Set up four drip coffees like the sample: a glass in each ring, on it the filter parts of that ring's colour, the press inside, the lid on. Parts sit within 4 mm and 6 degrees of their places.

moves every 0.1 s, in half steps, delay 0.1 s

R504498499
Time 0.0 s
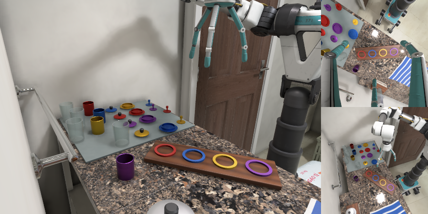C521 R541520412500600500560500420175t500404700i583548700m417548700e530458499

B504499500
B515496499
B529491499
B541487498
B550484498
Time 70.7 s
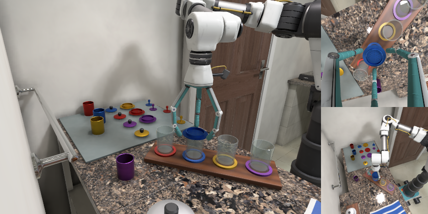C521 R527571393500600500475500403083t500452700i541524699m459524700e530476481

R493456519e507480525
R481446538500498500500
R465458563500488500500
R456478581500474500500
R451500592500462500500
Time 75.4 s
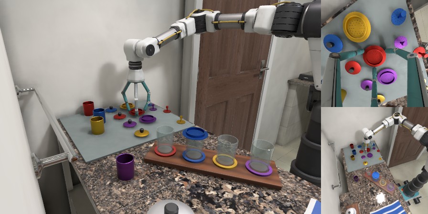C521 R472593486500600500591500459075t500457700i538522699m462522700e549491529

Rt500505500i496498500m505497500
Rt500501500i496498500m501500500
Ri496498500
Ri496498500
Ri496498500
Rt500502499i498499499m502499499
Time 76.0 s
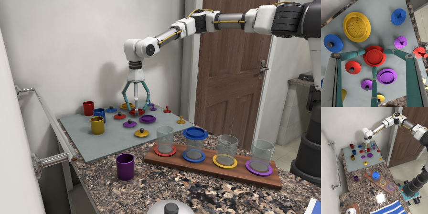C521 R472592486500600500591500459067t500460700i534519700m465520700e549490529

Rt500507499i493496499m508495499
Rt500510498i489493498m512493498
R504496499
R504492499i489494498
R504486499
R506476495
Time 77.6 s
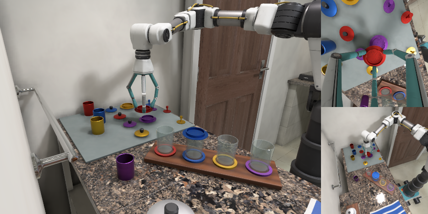C521 R484577456500600500591500459063t500463699i533519699m467519699e545485522

R552460378e466472436
R553460376
R552460378
R553462376
R551464375
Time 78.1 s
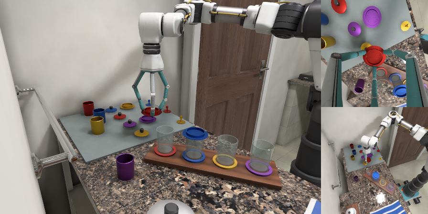C521 R494569430500600500591500459063t500463699i533519699m467519699e538480509

R550470377e473474413
R547478389
R542488404
R532502432
R521510456
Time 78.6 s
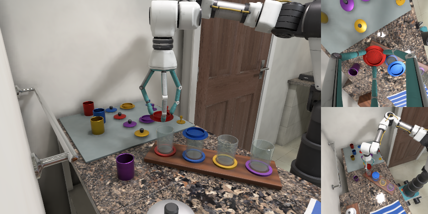C521 R503564406500600500591500459063t500463699i533519699m467519699e532475491

R510514480
R506512493
R504508499
R504504499
hold
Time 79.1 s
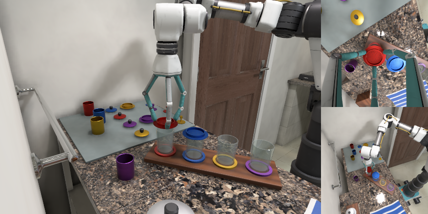C521 R505566400500600500591500459063t500463699i533519699m467519699e531475487

hold
hold
R502506501
R502512501
R502518501
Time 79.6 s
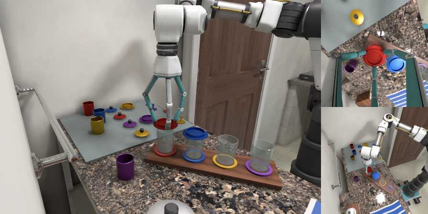C521 R505567400500600500591500459063t500463699i533519699m467519699e531476487

R502518499
R504516499
R504512499
hold
hold
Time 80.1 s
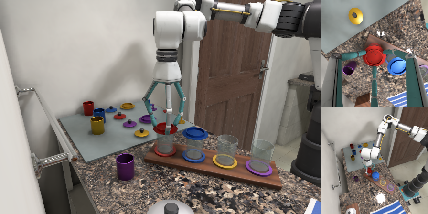C521 R505571400500600500591500459063t500463699i533519699m467519699e530478486

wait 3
Rt500503500i494496499m506497499
Rt500495500i502501500m498501500
Rt500490500i508504500m493504500
Rt500490500i509506500m491505500
Rm491505500
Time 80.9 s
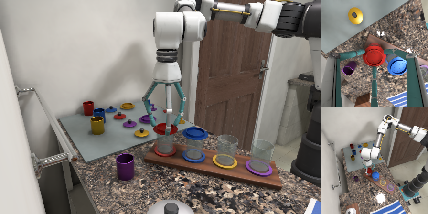C521 R505571400500600500591500459074t500456699i537521699m463521699e530478486

Ri502502500m497502500
hold
R502494499m501500500
R502486499
R501472502e503488505
R500450515e506478514
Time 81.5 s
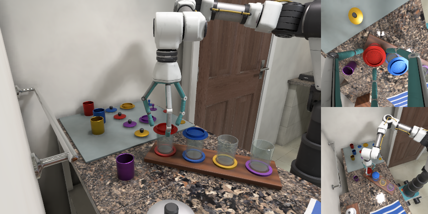C521 R505571400500600500591500459083t500453699i541524699m458524699e530478486

R494436534
R484448568
R474474603
R468506624
R464526631502500501500e532528599
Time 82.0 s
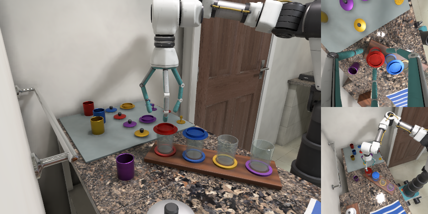C521 R502562409500600500591500459083t500453699i541524699m458524699e533475495

R467540630e534530591
R465544627e536534585
R467548628e539534582
R467550628
R468552626
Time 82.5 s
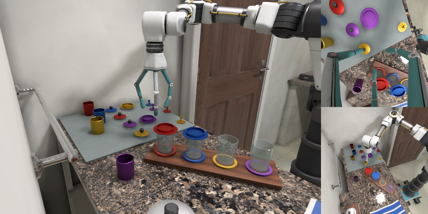C521 R494570436500600500591500459083t500453699i541524699m458524699e540481515

R469554622
R472554611
R477550595
R483540568
R492530543
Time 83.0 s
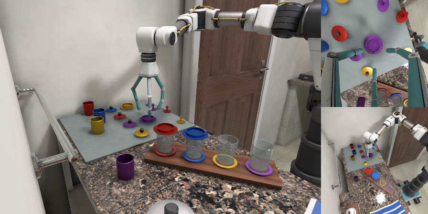C521 R488581461500600500591500459083t500453699i541524699m458524699e548488527

R498518520
hold
R502500501
hold
hold
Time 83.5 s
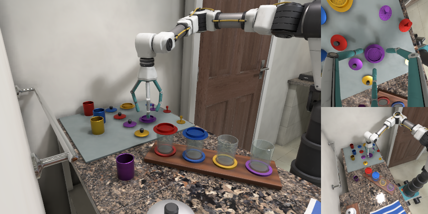C521 R486586466500600501591500459083t500453699i541524699m458524699e550489529

R502508499t500498500i501500500m499500500
R502520499
R504528499
R504530499
R504524499
R502516499
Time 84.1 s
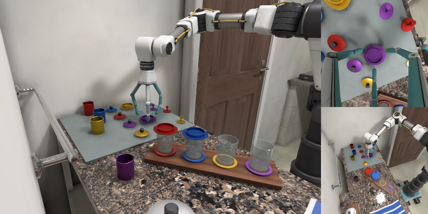C521 R486590466500600501591500459085t500451699i542524699m458524699e549490528

R502508499
hold
hold
hold
Rt500503500i498499500m503499500
Rt500505500i496498500m504498500
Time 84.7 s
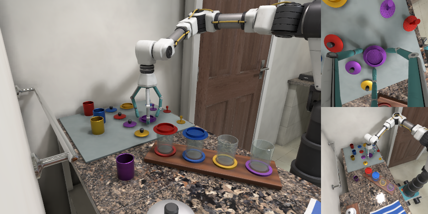C521 R486593466500600501591501459085t500451699i542524699m458524699e548490528

Rt500505500m504498500
Rt500505500i496498500m504497500
Rt500505500i496498500m504498500
Rt500505500i496498500m504498500
Rt500504500i496497500m504498500
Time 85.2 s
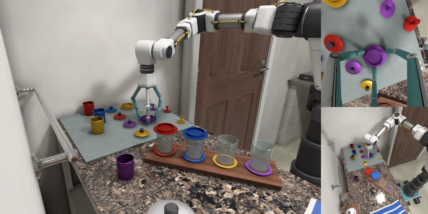C521 R486593466500600501591501459071t500459699i536521699m464521699e548490528

Rt500505500i496497500m504498500
Ri496497500m499500500
Rt500504500i496498500m499501500
Rt500502500m503498500
Rt500506499i492495499m510494499
Rt500508499i489493498m512493498
R504498499
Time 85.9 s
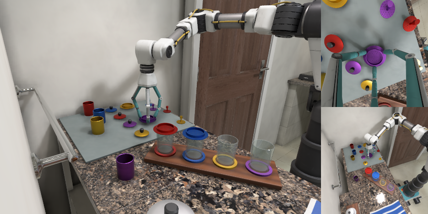C521 R486592466500600501591500459063t500464699i533519699m467519699e548490528

R504494499
R504486499
R508474494t500508498
R526460476e505490504
R546450455498502499500e506486502
R571448429500506500500
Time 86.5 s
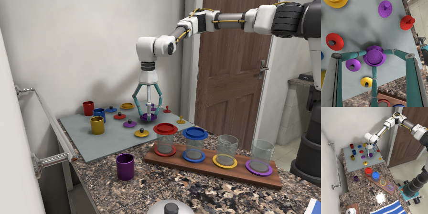C521 R488589464500600500591500459062t500464699i533519699m467519699e549490529

R588450413500510500500
R599454404500512500500
R602458400500512500500
R604460401499512498500e479482471
R604462399499512498500e474478461
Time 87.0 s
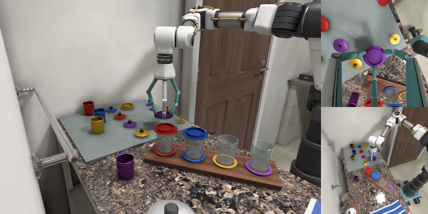C521 R506579446499600500588501453062t500464699i533519699m467519699e548487527

R604462399499514498500e469476449
R604466399501514498500e466474444
R602464398500514500500e464470436
R604464399500514500500
R604464399498514499500
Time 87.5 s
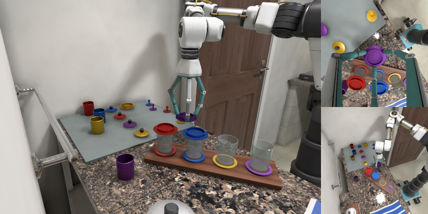C521 R526572425499600500583501445062t500464699i533519699m467519699e540482515

R604464399498514499500
R604464399499512498500e469464404
R604464399499512498500
R604464399500512500500
R604466399500514500500
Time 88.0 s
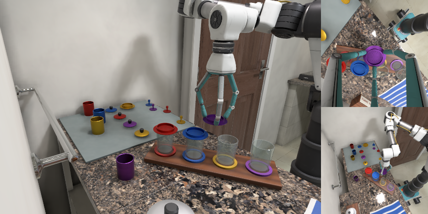C521 R547565404500600500578500437062t500464699i533519699m467519699e533474494

R605472397498514499500e490466374
R604480399499514498500
R595494409
R580512423
R557522448498502499500
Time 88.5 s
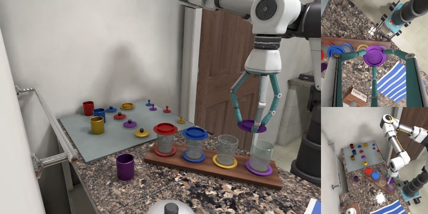C521 R567561384500600500572500431062t500464699i533519699m467519699e531467467

R534528468
R516524488
R507518496
R504510499
hold
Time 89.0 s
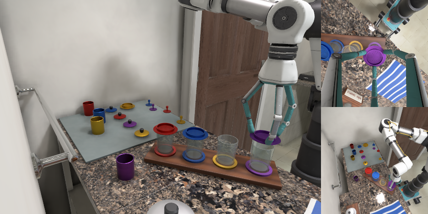C521 R573566378500600499571500430062t500464699i533519699m467519699e531470456

hold
hold
R502506501
R502514501502500501500
R502522501
R502522499
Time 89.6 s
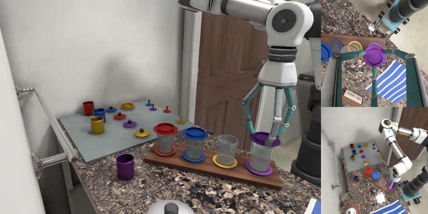C521 R573568378500600499572500430062t500464699i533519699m467519699e530471456

R504518499e498506499
R504512499
hold
hold
R502500501
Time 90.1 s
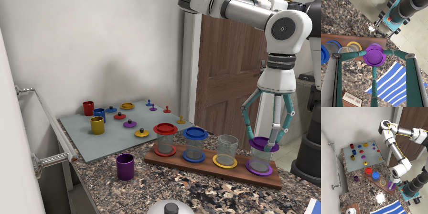C521 R573571378500600500572500430062t500464699i533519699m467519699e530472455

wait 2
Rt500506499i491494498m509495498
Rt500499500i497498499m502499499
Rt500492501i505503500m495503500
Rt500489500i508504500m492505500
Rt500489501i509506501m491506501
Rt500495500i505503500m495503500
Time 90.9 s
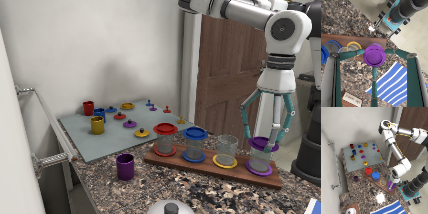C521 R573572378500600500571500430077t500454699i539522699m461522699e530473455

Rt500499500i501501500
Rt500501500
R504492499m501500500
R504480499
R495462509
R481446524
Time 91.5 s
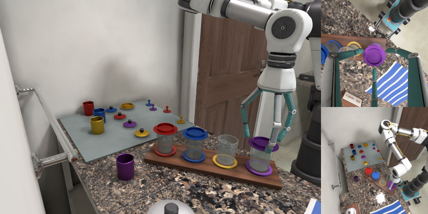C521 R573570378500600500572500430083t500453700i542524699m459524699e530472455

R459446549500504500500
R435462575500510500500
R416482595500516500500e502504638
R407500604500524500500e508518646
R407510606502528501500e514524648
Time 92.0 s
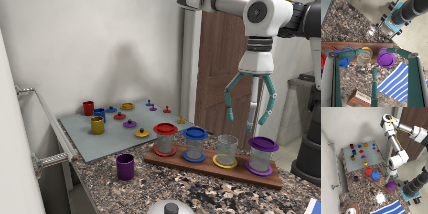C521 R561563391500600500567500426083t500453700i542524699m459524699e530469472

R407516606502530501500e522530642
R407520606502530501500e528536633
R407520606502530501500e535536631
R409520607502530501500
R407520606501532502500
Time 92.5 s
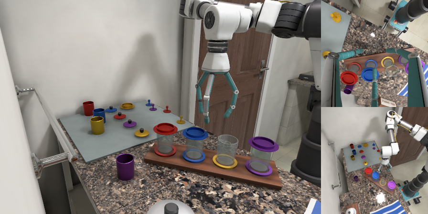C521 R541566413501600500550499413083t500453700i542524699m459524699e535475501

R407520606501532502500
R407522606501532502500
R406522608502530501500
R406520608502530501500
R407518606501530502500
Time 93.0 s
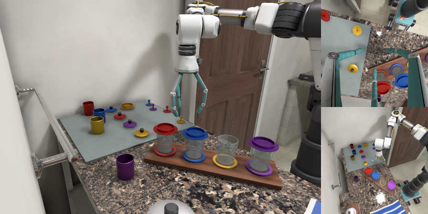C521 R521571436501600500530500404083t500453700i542524699m459524699e544483521

R407520606501532502500e543518554
R407520606501532502500
R407520606500532500500
R407520606500532500500
R407520606501530502500
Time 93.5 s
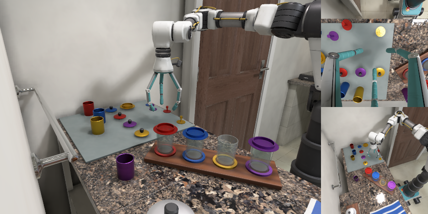C521 R501576458501600500507500400083t500453700i542524699m459524699e552488532

R406518608501530502500
R407518606501530502500
R406518608502532501500
R407518606501532502500
R407518606501532502500
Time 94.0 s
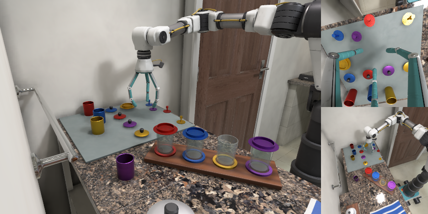C521 R481580480501600500485500401083t500453700i542524699m459524699e554490534

R407518606501530502500
R412518602501524502500
R420516591501516502500
R435512573
R455506554501504502500
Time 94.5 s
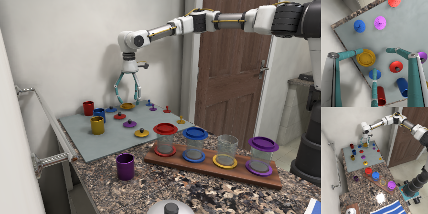C521 R462585501501600500468500405083t500453700i542524699m459524699e549490529

R474502532
Re482488474
hold
hold
hold
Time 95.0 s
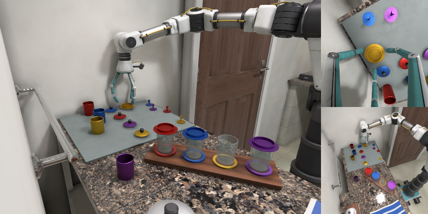C521 R457586507500600500467500406083t500453700i542524699m459524699e546489524

hold
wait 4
R506496500
hold
hold
hold
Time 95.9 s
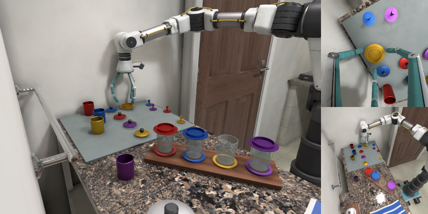C521 R457586507500600500467500406083t500453700i542524699m459524699e546488524

R507508498t500499500i501500500m499500500
R507520498
R507528498
R506528500t500499500
R504522499
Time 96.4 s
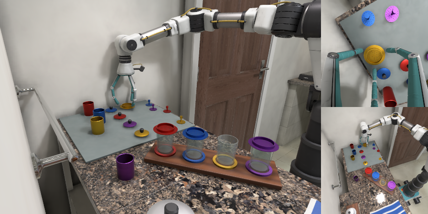C521 R457590507500600500467500406084t500452700i542524699m459524699e546489524

R506516500
R504506499
hold
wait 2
Rt500505500i496498500m504497500
hold
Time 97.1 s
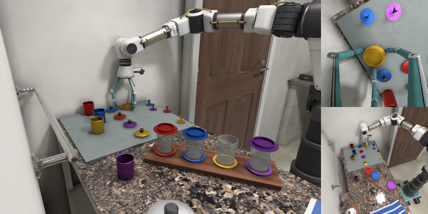C521 R457593507500600500467500406084t500451700i542524699m459524699e545490523

Rt500505500i496498500m504498500
Rt500505500i496498500m504498500
Rt500505500i496498500m504498500
Rt500505500i496498500m504498500
Rt500500499i496497500m500501500
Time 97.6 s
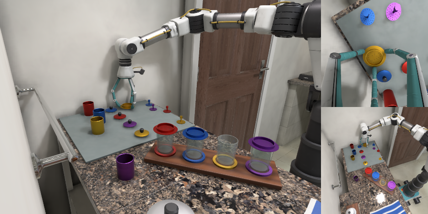C521 R457593507500600500467500406071t500459700i536521700m464521700e545490523

Rt500499500i499500500m499501500
Rt500505499i495497499m506497499
Rt500510499i490494498m512493498
Rt500510498i489494498m512493498
R504494499t500508499i490494498m511494498
R504488499
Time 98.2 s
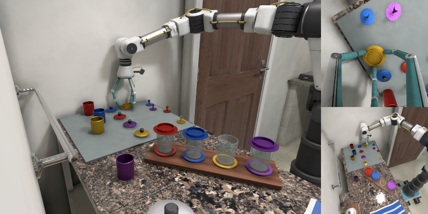C521 R457592507500600500467500406063t500463699i533519699m467519699e545490523

R504480499
R517470490
R539460474
R564454450
R586456431
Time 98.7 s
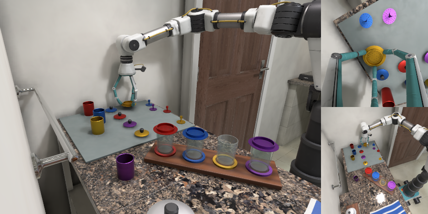C521 R460588505500600500467500406063t500463699i533519699m467520699e547489526

R600460419
R607466412
R606470408
R604472405
R603472403
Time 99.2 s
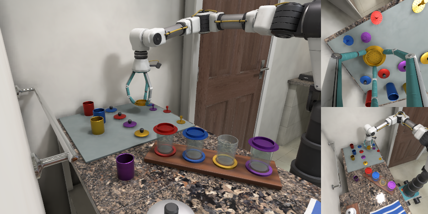C521 R480581488499600501467500406063t500463699i533519699m467520699e556491537

R602474400
R600474400
R598474397
R595474396
R593474394
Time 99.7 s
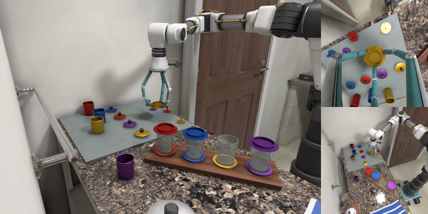C521 R500576467499600501467500406063t500463699i533519699m467520699e558491538

R590474391
R588474390
R586474390
R585474387e455454439
R583474386
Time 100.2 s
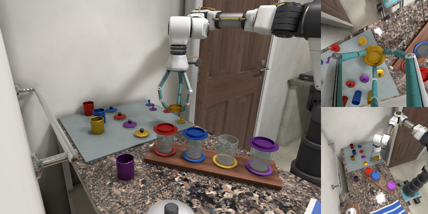C521 R518571444500600501467500406060t500465699i532518699m468519699e551489530

R581472384
R580472382
R576474382
R574476380e454462393
R572476379e459460388
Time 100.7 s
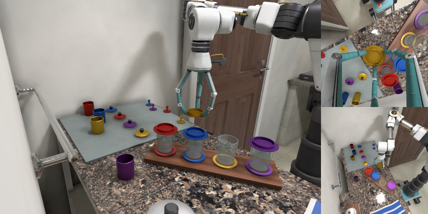C521 R533566420500600501467501406060t500465699i532518699m468519699e539479512

R569476376e465462377
R567480376e471468375
R561488382e478478381
R555498395e485486392
R543506417
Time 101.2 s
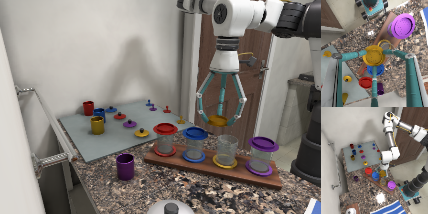C521 R546563395500600501467501406060t500465699i532518699m468519699e531471485

R529512442
R518516468
R510516486
R506512495498500499500
hold
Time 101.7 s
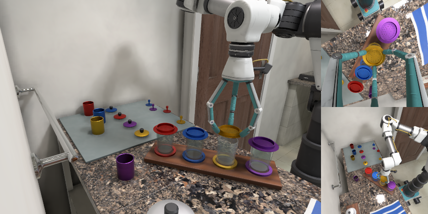C521 R551566385500600501467501406060t500465699i532518699m468519699e530471471

hold
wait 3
R502498501
R500500500
hold
hold
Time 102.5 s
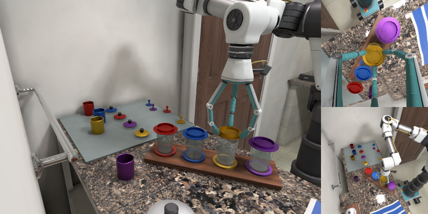C521 R550567385500600500467500406060t500465699i532518699m468519699e530471471

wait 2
R502504499
R503512497
R501518496
R503520497
R502516499
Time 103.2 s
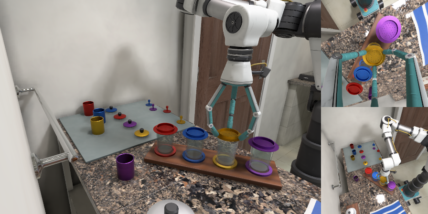C521 R550569385500600500467500406060t500465699i532518699m468519699e530472471

R504512499
hold
hold
hold
hold
hold
